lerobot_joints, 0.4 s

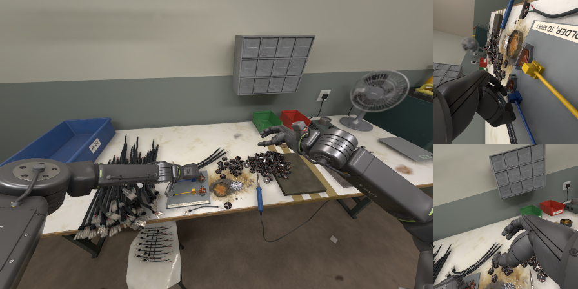R joints 27 65 -13 133 -132 60 -80, 516 -223 297, 44 70 -56, 86 -50 5, 39, tips 13 14 104, 20 65 105, 5 66 105, -8 34 56, -17 33 50. L joints 89 26 -125 83 49 -4 4, 611 36 32, 55 -3 -84, -8 99 -9, 9, tips 14 -23 91, 15 -51 92, 6 -38 52, -8 -36 47, -18 -35 42. Torso joints 654. Base. Head -8 38. Camera 139 -13 587, 78 -11 -62, -14 -99 0
{"right_j1.pos": 26.8, "right_j2.pos": 65.2, "right_j3.pos": -13.4, "right_j4.pos": 132.6, "right_j5.pos": -132.1, "right_j6.pos": 59.6, "right_j7.pos": -80.0, "right_grip.pos": 49, "right_thumb_x.pos": 12.7, "right_thumb_y.pos": 13.6, "right_thumb_z.pos": 104.2, "right_index_x.pos": 19.7, "right_index_y.pos": 65.2, "right_index_z.pos": 105.0, "right_middle_x.pos": 5.2, "right_middle_y.pos": 65.7, "right_middle_z.pos": 104.9, "right_ring_x.pos": -8.4, "right_ring_y.pos": 33.8, "right_ring_z.pos": 55.9, "right_little_x.pos": -17.5, "right_little_y.pos": 32.9, "right_little_z.pos": 50.0, "left_j1.pos": 89.2, "left_j2.pos": 25.8, "left_j3.pos": -124.8, "left_j4.pos": 82.8, "left_j5.pos": 48.9, "left_j6.pos": -4.2, "left_j7.pos": 4.0, "left_grip.pos": 12, "left_thumb_x.pos": 13.7, "left_thumb_y.pos": -22.8, "left_thumb_z.pos": 91.1, "left_index_x.pos": 15.0, "left_index_y.pos": -51.2, "left_index_z.pos": 92.2, "left_middle_x.pos": 5.5, "left_middle_y.pos": -38.1, "left_middle_z.pos": 52.5, "left_ring_x.pos": -8.4, "left_ring_y.pos": -36.0, "left_ring_z.pos": 46.8, "left_little_x.pos": -18.5, "left_little_y.pos": -35.1, "left_little_z.pos": 42.4, "t1.pos": 654.4, "forward.pos": 0.0, "left.pos": 0.0, "turn_left.pos": 0.0, "pan.pos": -7.9, "tilt.pos": 37.9}

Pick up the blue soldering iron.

{"right_j1.pos": 26.8, "right_j2.pos": 65.2, "right_j3.pos": -13.4, "right_j4.pos": 132.6, "right_j5.pos": -132.1, "right_j6.pos": 59.6, "right_j7.pos": -80.0, "right_grip.pos": 49, "right_thumb_x.pos": 12.8, "right_thumb_y.pos": 13.3, "right_thumb_z.pos": 104.2, "right_index_x.pos": 19.7, "right_index_y.pos": 65.4, "right_index_z.pos": 105.1, "right_middle_x.pos": 5.1, "right_middle_y.pos": 66.2, "right_middle_z.pos": 104.9, "right_ring_x.pos": -8.4, "right_ring_y.pos": 33.8, "right_ring_z.pos": 56.0, "right_little_x.pos": -17.2, "right_little_y.pos": 32.9, "right_little_z.pos": 50.1, "left_j1.pos": 100.2, "left_j2.pos": 25.5, "left_j3.pos": -131.0, "left_j4.pos": 88.3, "left_j5.pos": 54.2, "left_j6.pos": -3.3, "left_j7.pos": 6.8, "left_grip.pos": 20, "left_thumb_x.pos": 13.7, "left_thumb_y.pos": -19.0, "left_thumb_z.pos": 90.7, "left_index_x.pos": 13.8, "left_index_y.pos": -58.6, "left_index_z.pos": 91.1, "left_middle_x.pos": 5.5, "left_middle_y.pos": -36.9, "left_middle_z.pos": 60.8, "left_ring_x.pos": -8.3, "left_ring_y.pos": -33.8, "left_ring_z.pos": 53.2, "left_little_x.pos": -18.0, "left_little_y.pos": -33.5, "left_little_z.pos": 46.6, "t1.pos": 654.4, "forward.pos": 0.0, "left.pos": 0.0, "turn_left.pos": 0.0, "pan.pos": -7.8, "tilt.pos": 37.9}
